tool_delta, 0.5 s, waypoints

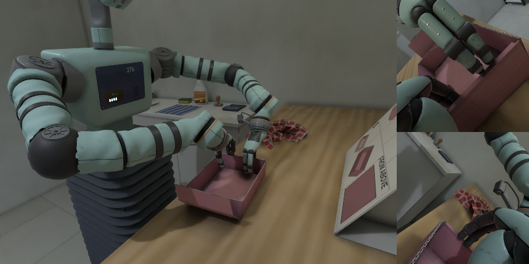R 59 320 629, 14 96 24, 48 -28 83, 46, tips 13 11 104, 17 70 105, 4 67 105. L 134 357 629, 1 100 0, 47 0 88, 35, tips 13 -16 104, 17 -63 106, 4 -63 105. Base. Camera 376, -3 34 94, 100 8 0

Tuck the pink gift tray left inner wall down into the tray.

R500504502503500500490t500500500i501479497m500500500 L500499496500500500501t500500500i500500500m500500500 B500500500
